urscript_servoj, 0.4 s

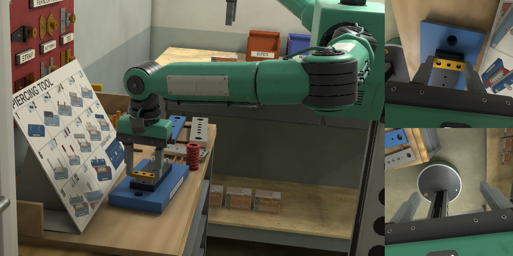R joints 119 51 -86 124 -60 101 -104, 409 -202 341, 0 1 -100, 0 -100 -1, 110. L joints 105 81 -113 97 -85 81 -80, 508 549 88, -1 -6 -100, 100 -9 0, 55. Torso joints 616. Base. Camera 254 1670 566, 13 -94 -31, -99 -16 6
servoj([2.0792, 0.8948, -1.4982, 2.1560, -1.0415, 1.7654, -1.8144]) # right
rq_move(0) # right
servoj([1.8293, 1.4140, -1.9648, 1.7011, -1.4855, 1.4191, -1.3965]) # left
rq_move(128) # left
set_torso([0.616])
set_base([0.000, 0.000, 0.0000])

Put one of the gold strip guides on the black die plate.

servoj([2.0778, 0.8943, -1.4992, 2.1553, -1.0430, 1.7647, -1.8151]) # right
servoj([1.8275, 1.4077, -1.9964, 1.6958, -1.4867, 1.3867, -1.3990]) # left
rq_move(151) # left
